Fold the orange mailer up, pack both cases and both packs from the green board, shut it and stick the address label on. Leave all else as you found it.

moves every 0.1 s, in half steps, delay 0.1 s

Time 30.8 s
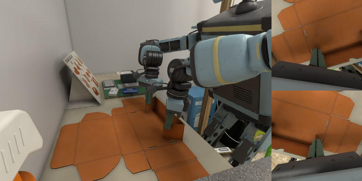C522 R513585403491599489423500564002e517529487 L525586358487599505530499595002e575504296

R529504485500434500500 L516502527497568501500
R531504489500434500500e496494495 L520504525497566501500e495500504
R532504492500434500500e498492496 L523504520498566499500e495498504
R531504496500436500500e498496496 L523504515498564499500
R522504500500456500500 L516504508497544501500
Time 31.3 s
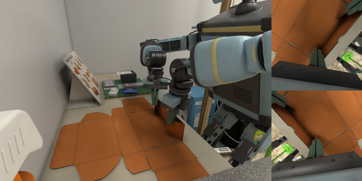C522 R520585400499599485400500508002e516528485 L530585365491599512580500560002e574505296

R511506502503480499500 L508504503496520500500
R502506501503496499500 L501504498497504498500
R497506501503506499500 L496504495497492498500
R481506504503540499500 L485504486497460498500
R464506508503574499500 L472504473497426501500e498496503
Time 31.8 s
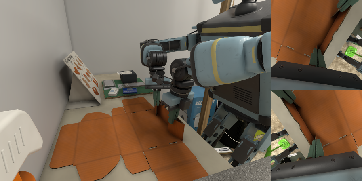C522 R521585400500599485400500501002e516528485 L531585365492599513584500555002e574505296

R459506516503590499500 L472504463497410501500e502490501
R459506523502594501500 L477504459497406501500e504492498
R463506531502596501500 L484504454497404501500e506494494
R467506536501596498500 L492504454499404502500e507498493
R474504540500594500500 L500502452499404502500e512494489
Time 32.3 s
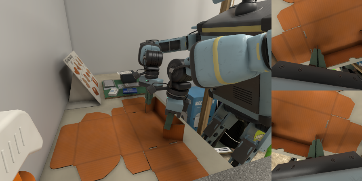C522 R511585404490599490434500575002e516529486 L525586355487599503516499599002e575504296

R481504540502588501500 L505502456499410502500e511496490
R490504527502556501500 L505502474499444502500
hold
R498504503500504500500
hold
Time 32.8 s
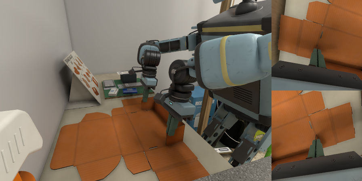C522 R508585410487599497478500598002e517529489 L526586348487599496466499594002e577503294

R499504502500502500522 L499502502499498502522
R499502502 L499500502
R498492503500500500500 L497490501
R486460507 L490458501498500499500
R470434514499498497500 L478436500499502497500
R440450530501496491500 L447450501502504494500
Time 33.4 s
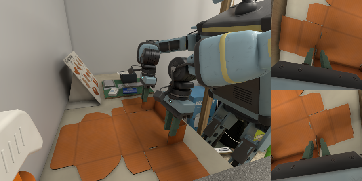C522 R507582411487599497479500598024e517528490 L525582348488599495465500594024e577502294

R415484543503494488500 L419480500505504489500e462504540
R402502548503492488500 L403500502504504486500e450516556
R402506548502492489500 L406506501503504488500e448524562
R408518543503494492500 L420528498504504491500
R421540534503494492500 L437556497503504492500
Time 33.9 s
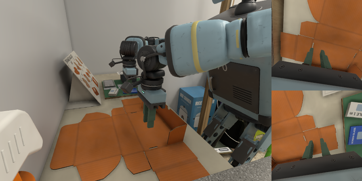C522 R485576422496600498473501596024e517524494 L504576349497600499469500595024e567503305

R444568516 L458574494
R467586500e499532473 L473578494
R483580494502500501500e499528476 L484566495
R489560495 L491550496
R495544497 L495538497
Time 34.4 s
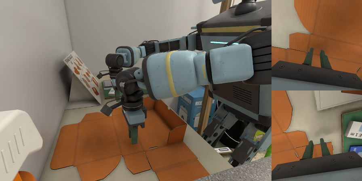C522 R471593426501600500471500596024e517530487 L493593348501600500471500596024e560517316

R498530499 L498530499
R500516500 L500516500
hold
hold
R502506489
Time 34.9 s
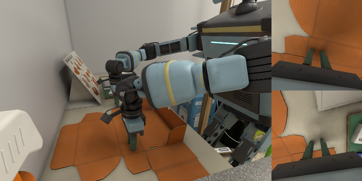C522 R470599425500600500471500596024e517533485 L493598347500600500471500596024e560520317

R504504479
R506504473
R505502477
R504498486
R503492492
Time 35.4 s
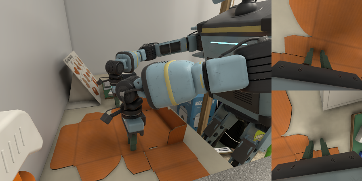C522 R471599422500600500471500596023e517534483 L493598347500600500471500596024e560520317

R502480489
R503470488
R504466483
R505466482
R507464474
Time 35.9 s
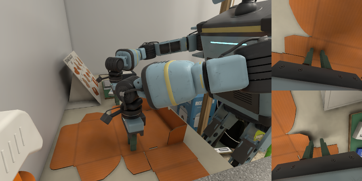C522 R471594421500600501471499596023e516531482 L493598347500600500471500596023e560520317

R509468468
R511476462
R513486458e497488475
R516494453
R517504449
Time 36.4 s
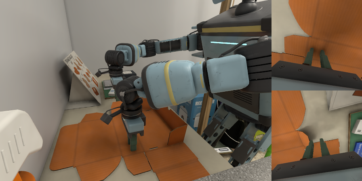C522 R473585415499600501471499596022e515527479 L493598347500600500470500596023e560520317

R512504455
R511502457
R512508455
R512514455
R512524460
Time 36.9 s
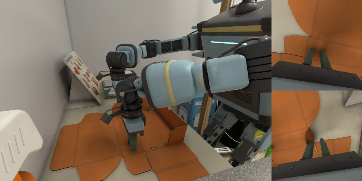C522 R477586402500600500470500596023e515528469 L493598347500600500471500596024e560520317

R510530463
R509534472
R506534480
R503532488
R501528491
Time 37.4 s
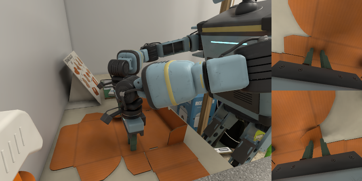C522 R480594393500600500471500596024e517532461 L493598347500600500471500596024e560520317

R499518497
R500506500
R497488505e496488507
R494468513e492478516 L501504498
R490454527e490474530 L504474486e505478484
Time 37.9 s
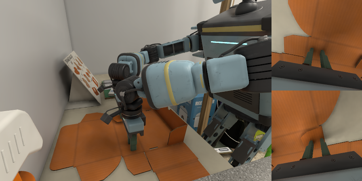C522 R480596393500600500470500596024e517533460 L493598347500600500471500596023e560520317

R487450539e490474537 L510446470e515458469
R484438535500500496500e493468526 L520452444e527464451
R486434525501500491500e497466505 L529482419e537484438
R488448504503500488500 L533498405e544494436
R492474487504500486500 L530502405e543496442
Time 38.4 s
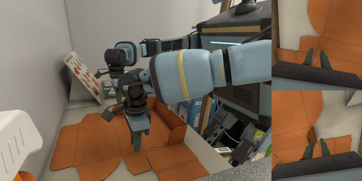C522 R476581401503600500471501596024e515525466 L497590336500600500471500596024e565514307

R500520488505500484500 L529510414e539502451
R504552498505500484500 L525512428e532504461
R507564504505500484500 L517526456e517512480
R506556502504500486500 L506538483
R504538500504500491500 L499536497
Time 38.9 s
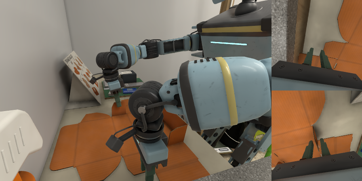C522 R476586399517598505471500596024e517527455 L504594315500600500471500596024e574515295

R503524502 L500532500
R500508500 L500516500
R500502500500500500500
hold
hold
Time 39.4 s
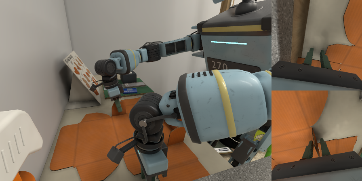C522 R477591399521597507471500596024e519530451 L504599315500600500471500596024e574518296

R496500495500498500476 L496504507
R494500491 L493502515
L491502521
L492502519
L496498514
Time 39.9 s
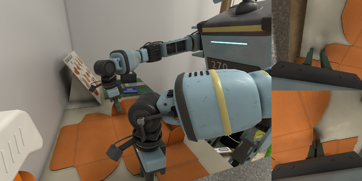C522 R476591398522597507470500595002e519530448 L503599316500600500471500596023e573518297

L496492509
L497480508
R502500494 L496470509
L496466514
L495466518
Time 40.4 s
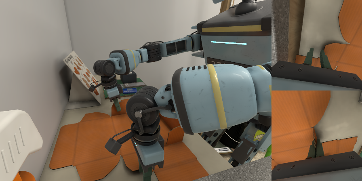C522 R476591399521597508470499595002e519530448 L502595318500600499471501596023e572516297

L494466524e493476507
L491468532
L489476538
L487484542
L487494546
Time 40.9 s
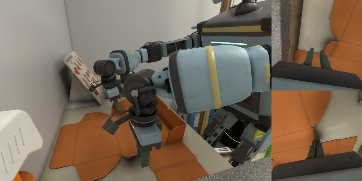C522 R476591399521597509470498595002e519530448 L501586323500600499470501595022e571511299

L486504548
L486502543
L486502543
L486508543
L486514543e478504534
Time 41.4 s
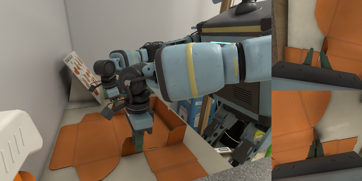C522 R476591398521597507470500595002e519530448 L497586335500600500471500596024e566512306

L487524542
L489530536
L491532528
L494532520
L496530514
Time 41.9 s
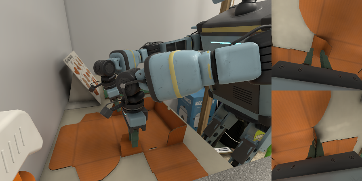C522 R476591398521597507470500595002e519530448 L494592345500600500471500596024e561516314

L497528508
L498516503
L500506500
L502488494
L504470486
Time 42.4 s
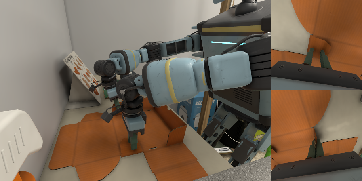C522 R476591398521597507470500595002e519530448 L493597347500600500471500596024e560519316

L509454472
R502500501499500502500 L513450461e519464467
R502498501497500508500 L514438457e523458465
R502494501495500518500 L512426463501498498500e522456469
R504492505491502528500 L514428485504498491500
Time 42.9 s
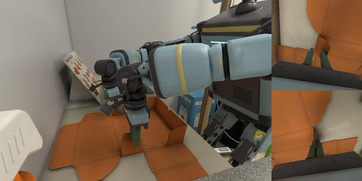C522 R476591398519598506470500595002e518530451 L496585339500600500471500596024e564511308

R507490504490500534500 L516438508505500482500
R508490505489500536500 L521458523508500469500
R509492504489500538500 L526476526511500462500
R512494503488500540500e498494565 L520492517509500472500
R513494501487498542500e501494558 L507498507
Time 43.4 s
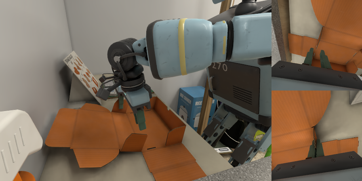C522 R478589399489599497471500596002e515530472 L501570341521598506470500595024e562507312

R514492504488498540500
R514494504489498538500
R512500503489500536500
R511500502491500532500
R508500503494500524500
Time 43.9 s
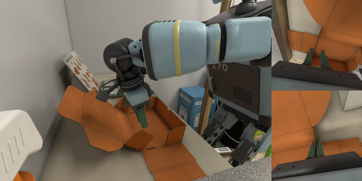C522 R482587400455588486471500596002e516530484 L502570341525597508470500595024e561508314

R506500502496500517500
R503500502496500509500
hold
hold
hold
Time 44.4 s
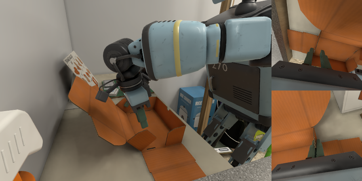C522 R484587401445581482470501596002e517532487 L502570341525597508470500595024e561508314

L486528496500504504500
L475554491498506506500
R498502499 L486562496
L502552501e500520500
L508536503e502512497
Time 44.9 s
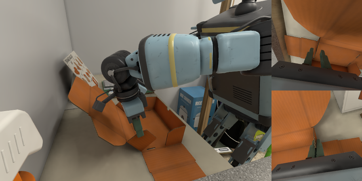C522 R484587401445582482470501596002e517532487 L499579340523597506473500596024e560513316

L506520502e502506497
L502508501
hold
hold
R500500500501500503500
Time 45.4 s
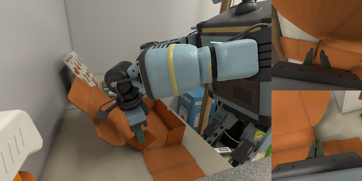C522 R484587401445582482470501596002e517532487 L500584341522597506473500596024e560515316

hold
L500500500500500500476
hold
hold
hold
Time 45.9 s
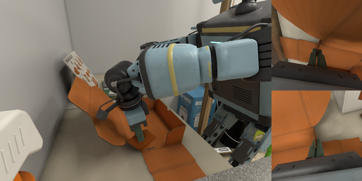C522 R484587401445581483471500596002e517532487 L500584341522597506473500596003e560515316

hold
hold
R500500500499500502522
hold
hold
hold
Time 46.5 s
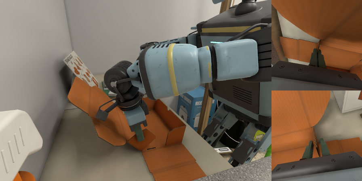C522 R484587401444581482471501596024e517532487 L500584341523597507472500596002e560515316

R508488503
R524464506e498478511
R536440511e497464515
R540424519
R531436518
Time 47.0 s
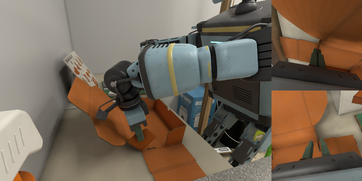C522 R490578403444581482470500596024e517528489 L500584341523597507472500596002e560515316

R516468508
hold
R498500499
hold
hold
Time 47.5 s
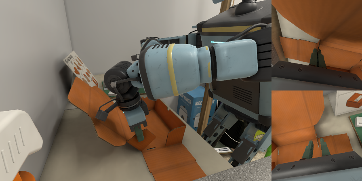C522 R493571405444581482471500596024e517524491 L500584341523597507472500596002e560515316

R498506554507500474476 L504502500494502517500
R498512606515500448500 L512502503489502531500
R500512629517502437500e527478584 L517502504489500536500
R501514627518502440500e526482567 L517504504490500534500
R495524621517502449500e525496554 L517504504491500532500
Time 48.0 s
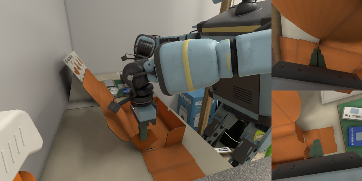C522 R492574426476597492472500596000e521521504 L503585342502600500472500596002e566510306

R490542611512502460500e524506547 L515506503491502532500
R488570588505500477500 L514508504490502534500
R487586561503500492500 L516508505490500534500
R493582529 L516508505489500531500e514490485
R496566509 L512510503490500530500e512490489
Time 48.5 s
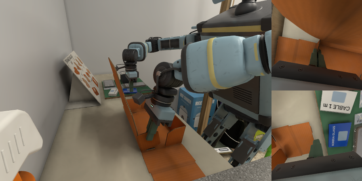C522 R490590449501600500472501596000e527525516 L507586343471595492472500596002e573505297

R500546500 L506510502494500520500
R500532500 L503512499
R500518500
hold
L498510499
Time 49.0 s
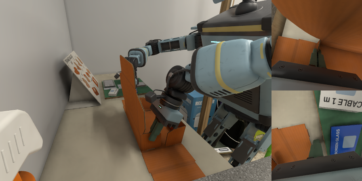C522 R490599450500600500472500596000e528529515 L509587343459591489472499596002e575504295

hold
R499504497
R504504493500502500500
R508504488
R509504482
R508502481
R505500484 L498510499499502497500
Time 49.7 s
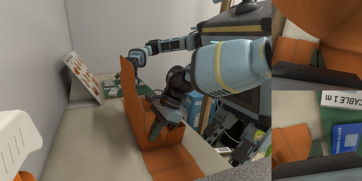C522 R491599448500600500474500596000e527529515 L509587343460591489472499596002e575504295

R501494491
R500486493
R500478493497500501500
R499474490488500497500
R501472487476500494500
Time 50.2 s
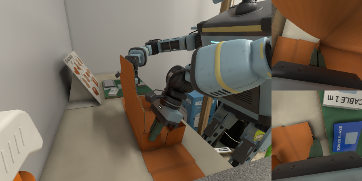C522 R491596447500600499474501596000e527529514 L509587343459591489473500596002e575504295

R503470485468500491500
R503470481468500491500
R501480484477500495500
hold
hold
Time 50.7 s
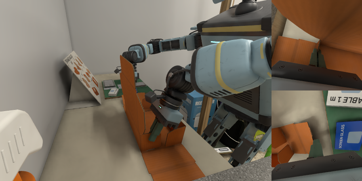C522 R492590445506597478474523594000e531528521 L509587343459591489472500596002e575504295

R499500494485500497540
R499500497471500493540
R501500487463500490540
R507498467463500490540
R509490456469500492537e505508503
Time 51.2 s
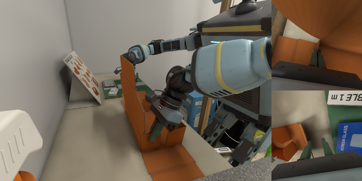C522 R492590444512590459476543587040e534530525 L509587343459591488472500596002e575504295

R511480454476500494500e498502499
R512470448483500496500
R516464439
R515460433502502504500
R515464433508504510500
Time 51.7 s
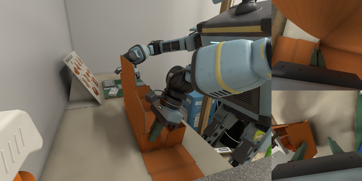C522 R496583430515583446478556580070e533531523 L508587343459591488472500596002e575504295

R515470433514506516500
R517478433516508520500
R519484431520510525500e463476443
R517488433522512529500
R516494434523510531500
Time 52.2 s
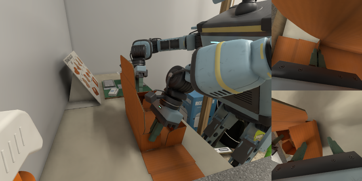C522 R501576412495590458475540588070e525527512 L508587343459591489472500596002e575504295

R515502440523508531500
R507514464520508532500
R500528488518506528500
R498536503516502523500
R496538509516502515500
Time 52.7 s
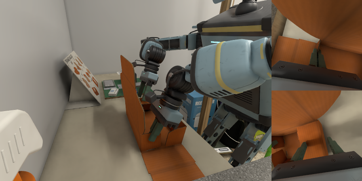C522 R503579402466591476474516595070e517525493 L508587343459591489473500596002e575504295

R496540514515500510500e498506482
R496542517514500504500
R496538514513500501500
R497536512512500500500
R497530508
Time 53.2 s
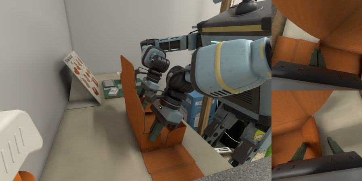C522 R503588405459590487474502596070e517527489 L508587343459591489472500596002e575504295

R498524506
R498516503
R498510503
hold
hold
